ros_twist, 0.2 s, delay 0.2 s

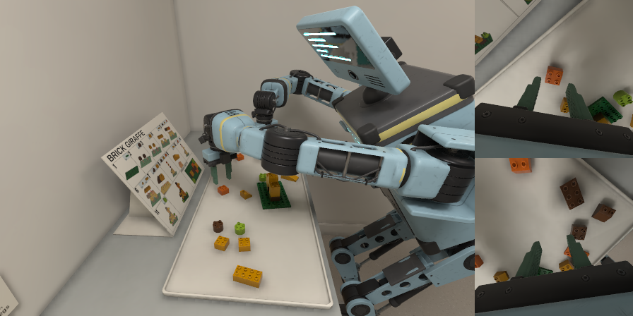R 468 -207 94, 1 1 -100, -72 -70 -1, 44. L 613 -4 68, -1 0 -100, -76 -65 1, 44. Base. Camera 441 766 531, 13 -89 -44, -99 -12 -5

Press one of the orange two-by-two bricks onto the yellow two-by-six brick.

right_twist: {linear: {x: 0.019, y: -0.114, z: -0.082}, angular: {x: -0.01, y: -0.02, z: 0.32}}
right_gripper: {position: 0.044}
left_twist: {linear: {x: 0.000, y: 0.000, z: 0.000}, angular: {x: 0.00, y: 0.00, z: 0.00}}
left_gripper: {position: 0.044}
cmd_vel: {linear: {x: 0.000, y: 0.000}, angular: {z: 0.00}}
